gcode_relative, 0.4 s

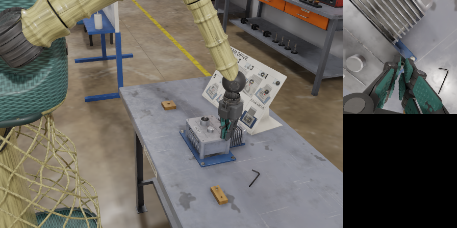R 781 -253 976, 1 0 -100, 56 -83 0, 9. Base. Camera 260 -1306 1757, 22 83 -52, 97 -25 3

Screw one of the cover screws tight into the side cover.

G91 G1 X0.0 Y0.0 Z0.0 A0.0 B0.3 C-0.4 S23.8
